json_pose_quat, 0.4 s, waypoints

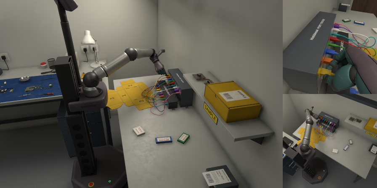R 680 263 981, 51 -11 -86, -11 -99 6, 3, tips 15 35 123, 15 60 126, 6 45 63, -10 43 56, -22 42 51. Base. Camera 205 -1341 1819, 13 84 -53, 98 -17 -4
{"arm": {"position": [0.680, 0.263, 0.981], "rotation": [0.042, 0.962, -0.048, 0.266], "gripper": 0.003, "thumb": [0.015, 0.035, 0.123], "index": [0.015, 0.060, 0.126], "middle": [0.006, 0.045, 0.063], "ring": [-0.010, 0.043, 0.056], "little": [-0.022, 0.042, 0.051]}, "base": [0.000, 0.000, 0.000]}

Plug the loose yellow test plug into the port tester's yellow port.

{"arm": {"position": [0.685, 0.262, 0.981], "rotation": [0.042, 0.973, -0.047, 0.221], "gripper": 0.000, "thumb": [0.023, 0.065, 0.109], "index": [0.023, 0.028, 0.109], "middle": [0.006, 0.046, 0.063], "little": [-0.021, 0.042, 0.051]}}
